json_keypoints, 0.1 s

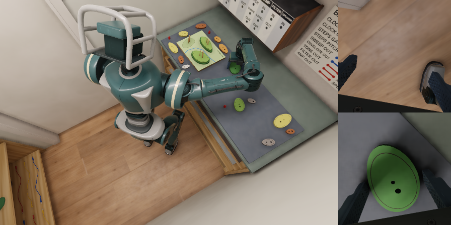R 480 -447 822, 0 0 -100, 24 -97 0, 83. L 153 363 340, 0 1 -100, 0 -100 -1, 110. Base. Camera -309 -364 1773, 33 21 -92, 36 -93 -8
{"right": {"points": [480.0, -447.3, 942.1, 467.5, -397.6, 822.0, 492.5, -497.4, 822.2]}, "left": {"points": [152.5, 361.8, 459.7, 152.9, 297.5, 339.3, 153.0, 427.5, 340.1]}, "base": [0.0, 0.0, 0.000]}

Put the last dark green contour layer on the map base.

{"right": {"points": [479.8, -447.3, 942.3, 470.3, -408.8, 822.2, 489.6, -486.1, 822.3]}, "left": {"points": [152.5, 361.7, 459.6, 152.9, 297.4, 339.2, 152.9, 427.4, 340.0]}, "base": [-0.1, -0.1, 0.000]}
